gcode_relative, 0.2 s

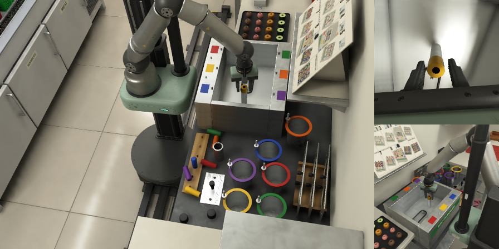R 22 457 145, 0 0 -100, 24 -97 0, 40. Base. Camera 1207 606 1501, -56 -21 -80, -21 97 -11

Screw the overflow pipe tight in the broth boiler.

G91 G1 X0.0 Y0.0 Z0.0 A0.0 B-0.1 C22.3 S40.5
